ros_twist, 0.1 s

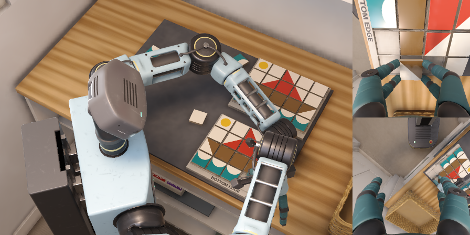R 372 -175 335, 0 0 -100, 0 100 0, 112, tips 19 -66 131, 19 66 131, -19 66 131, -19 -66 131. L 483 16 55, -1 0 -100, 71 71 0, 41, tips 18 28 131, 19 -29 131, -19 -29 131, -19 29 131. Base. Camera 76 -668 1509, 10 54 -83, 97 -24 -4

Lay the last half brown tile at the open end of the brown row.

right_twist: {linear: {x: 0.000, y: 0.000, z: 0.000}, angular: {x: 0.00, y: 0.00, z: 0.00}}
right_gripper: {position: 0.112}
right_thumb: {thumb_x: 0.000, thumb_y: 0.000, thumb_z: 0.000}
right_index: {index_x: 0.000, index_y: 0.000, index_z: 0.000}
right_middle: {middle_x: 0.000, middle_y: 0.000, middle_z: 0.000}
right_ring: {ring_x: 0.000, ring_y: 0.000, ring_z: 0.000}
left_twist: {linear: {x: 0.000, y: 0.000, z: 0.000}, angular: {x: 0.00, y: 0.00, z: 0.00}}
left_gripper: {position: 0.027}
left_thumb: {thumb_x: 0.000, thumb_y: 0.000, thumb_z: 0.000}
left_index: {index_x: 0.000, index_y: 0.000, index_z: 0.000}
left_middle: {middle_x: 0.000, middle_y: 0.000, middle_z: 0.000}
left_ring: {ring_x: 0.000, ring_y: 0.000, ring_z: 0.000}
cmd_vel: {linear: {x: 0.000, y: 0.000}, angular: {z: 0.00}}
